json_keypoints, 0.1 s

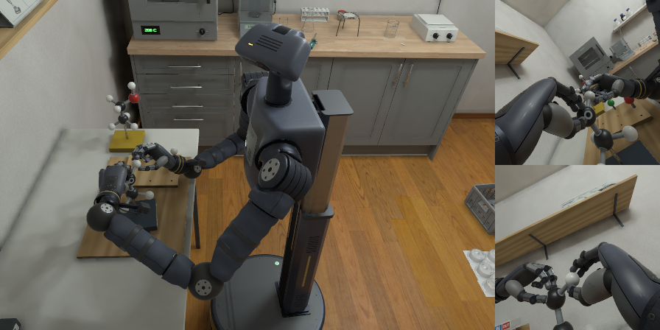R 469 -75 218, 72 68 15, 33 -52 79, 20, tips 15 27 124, 24 62 125, 6 62 125, -10 42 56, -22 42 51. L 501 2 220, -6 -71 -70, 4 70 -71, 14, tips 15 -32 124, 24 -60 125, 6 -63 125, -10 -40 64, -21 -39 58. Base. Camera 284 908 1038, -13 -75 -65, -99 14 4
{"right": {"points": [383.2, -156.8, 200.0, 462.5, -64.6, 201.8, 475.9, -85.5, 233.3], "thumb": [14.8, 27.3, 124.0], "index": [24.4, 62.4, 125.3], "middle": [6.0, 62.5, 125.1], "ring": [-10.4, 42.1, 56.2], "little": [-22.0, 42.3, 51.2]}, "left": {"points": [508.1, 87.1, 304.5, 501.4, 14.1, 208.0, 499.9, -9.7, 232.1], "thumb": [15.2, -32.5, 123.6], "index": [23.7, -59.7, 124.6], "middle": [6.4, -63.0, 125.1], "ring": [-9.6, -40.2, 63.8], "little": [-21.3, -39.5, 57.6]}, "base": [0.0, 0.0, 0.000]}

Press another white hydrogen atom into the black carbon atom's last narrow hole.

{"right": {"points": [384.7, -153.6, 199.0, 466.5, -65.2, 206.6, 474.9, -78.2, 226.3], "thumb": [16.0, 38.5, 121.2], "index": [23.1, 56.0, 123.4], "middle": [5.8, 58.3, 123.1], "ring": [-10.7, 42.3, 56.2], "little": [-21.4, 41.9, 51.4]}, "left": {"points": [508.1, 85.6, 302.5, 500.9, 7.8, 210.8, 500.0, -6.2, 225.0], "thumb": [15.3, -36.7, 122.7], "index": [23.6, -58.9, 124.5], "middle": [6.3, -58.9, 123.9], "ring": [-9.6, -40.2, 60.8], "little": [-21.3, -39.5, 55.6]}, "base": [0.1, 0.0, 0.000]}
